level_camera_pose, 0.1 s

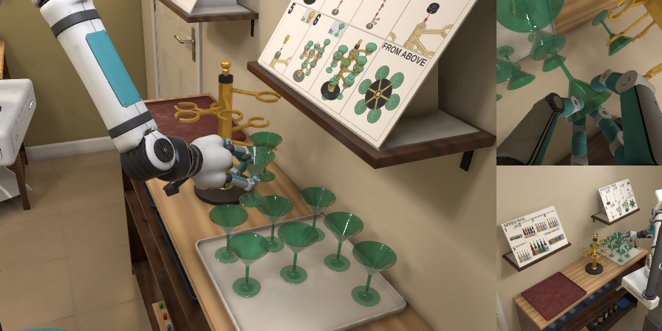R 5 481 863, 61 41 67, 28 -91 31, 6, tips 0 -4 144, 35 -11 146, 9 12 150, -8 11 150, -35 -11 147. Base. Camera 1587, 2 49 87, 100 -4 0
R501620466561541567528409531006t500500500i500500500m500500500r500500500l500500500 B500500500

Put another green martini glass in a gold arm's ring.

R496623476558542570527409532000t500506497m499496498r501495498
